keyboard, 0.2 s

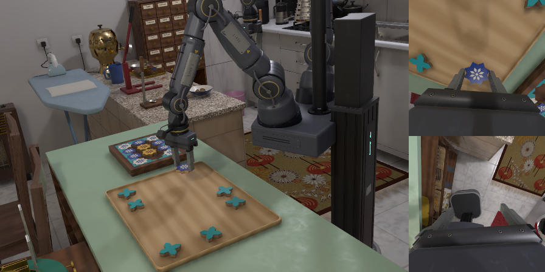R 181 377 1986, 0 100 0, 64 0 77, 110. L -136 621 1333, 0 100 0, -75 1 66, 56. Base. Camera 694, -4 36 93, 99 11 0

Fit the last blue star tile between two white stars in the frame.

L> a26 w40 x3
